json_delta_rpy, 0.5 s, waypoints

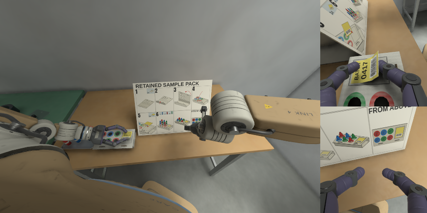R 422 10 126, 52 15 -84, 28 -96 1, 28, tips 0 -23 146, 0 22 146. L 258 333 60, 52 -69 -50, -84 -51 -17, 27, tips 0 12 148, 0 -31 147. Base. Camera 93 39 568, 63 31 -71, 44 -90 0

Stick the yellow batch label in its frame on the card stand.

{"right": {"position": {"x": -0.2, "y": 0.2, "z": 0.1}, "thumb": {"thumb_x": 0.0, "thumb_y": -0.2, "thumb_z": -0.1}, "index": {"index_x": 0.0, "index_y": 0.3, "index_z": 0.1}}, "left": {"position": {"x": 0.2, "y": -1.1, "z": -1.1}, "grip": 0.15, "thumb": {"thumb_x": 0.0, "thumb_y": -11.2, "thumb_z": -6.0}, "index": {"index_x": 0.0, "index_y": -0.4, "index_z": -0.1}}}
